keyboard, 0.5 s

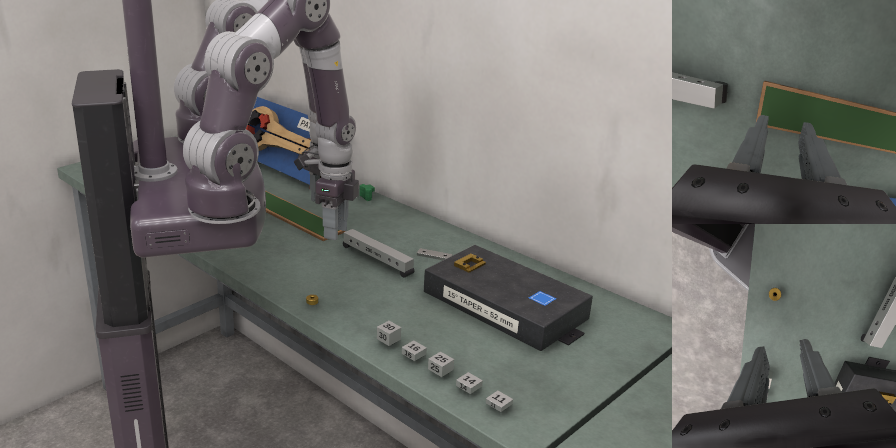R 0 769 1540, 0 100 -1, 42 1 91, 38. L -33 863 1904, -2 100 0, -72 -2 70, 38. Base. Camera 961, 0 44 90, 100 0 0

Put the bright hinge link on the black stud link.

L> d132 f1 s62 e32
